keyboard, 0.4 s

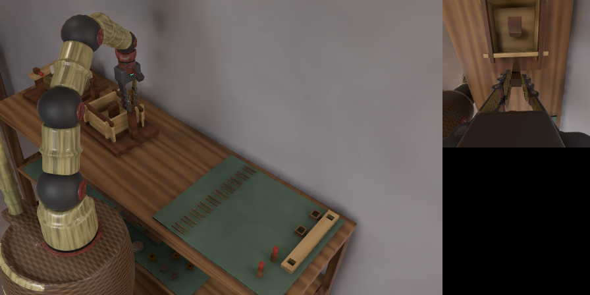R -303 1159 1568, 0 100 0, 69 0 72, 24. Base. Camera 2161, 3 66 75, 100 -5 0

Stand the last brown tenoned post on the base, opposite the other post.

> f10 x8
